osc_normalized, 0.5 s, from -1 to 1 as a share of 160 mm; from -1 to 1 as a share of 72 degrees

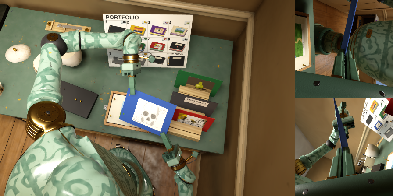R 353 32 982, 12 93 34, 48 24 -84, 1. L 349 248 1040, -47 -74 -48, -48 -24 84, 1. Base. Camera 212 -58 2019, 17 24 -96, 82 -58 0

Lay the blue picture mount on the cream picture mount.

[0.000, 0.000, 0.000, 0.000, 0.000, 0.000, 1.00, 0.000, 0.000, 0.000, -0.003, 0.002, -0.002, 0.56, 0.000, 0.000, 0.000]
